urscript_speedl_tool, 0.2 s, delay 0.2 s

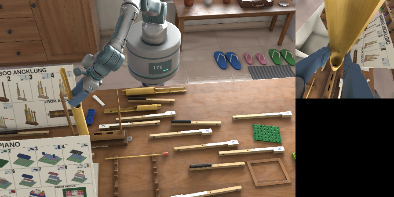R -314 916 889, -69 72 -5, -7 0 100, 40. Base. Camera 1959, -1 73 69, 100 1 0

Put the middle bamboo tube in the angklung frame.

speedl(in_tool([0.004, 0.003, 0.001, 0.00, 0.00, 0.00]), a=5)
rq_move(112)
set_base([0.000, 0.000, 0.00])
